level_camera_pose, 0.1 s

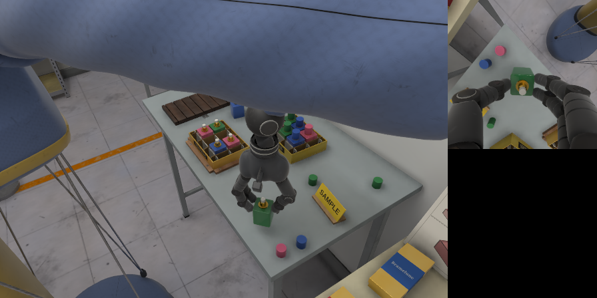R 44 638 533, -2 100 1, -94 -2 33, 40, tips 0 -32 176, 15 30 178, -15 30 178. Base. Camera 748, -5 65 76, 100 8 0
R511660383498600501406498533040t500500500i500500500m500500500 B500500500

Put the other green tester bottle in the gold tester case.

R509649388498600501403498524025t500514495i500491497m500489497
